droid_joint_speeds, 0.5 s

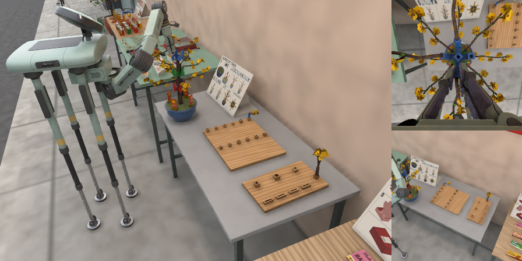R joints 45 124 -51 96 -55 114 57, 589 109 463, 14 2 -99, 24 -97 2, 12. Torso joints 600. Base. Camera 669 -1701 1070, 1 83 -56, 99 -7 -8

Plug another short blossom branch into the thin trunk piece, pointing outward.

[0.01, -0.02, -0.01, 0.03, -0.01, -0.02, 0.01, 1.00, 0.000, 0.000, 0.000, 0.000]
